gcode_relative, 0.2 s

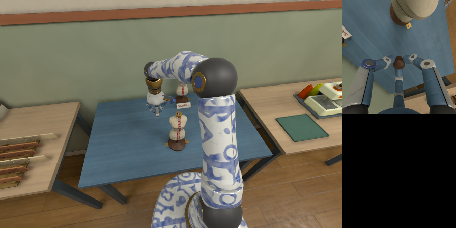R 537 133 226, 1 0 -100, -49 87 0, 22, tips 0 -18 146, 16 9 146, -17 10 146. Base. Camera 17 139 803, 65 -10 -76, -15 -99 0

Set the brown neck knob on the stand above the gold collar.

G91 G1 X-14.4 Y-17.3 Z29.2 A0.3 B0.1 C7.7 S6.8
